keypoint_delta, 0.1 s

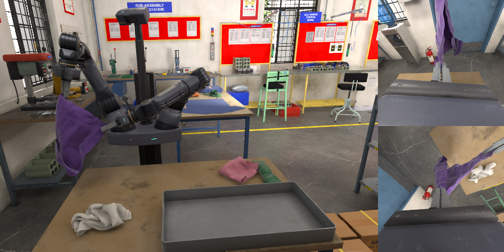R -552 196 1064, -22 97 -11, 89 16 -42, 2. L -395 354 1051, -92 35 -20, -13 23 96, 2. Base. Camera 665, -1 32 95, 100 3 0

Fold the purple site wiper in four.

R493503500502499498496499507 L502487504504509499502512507 B500500500
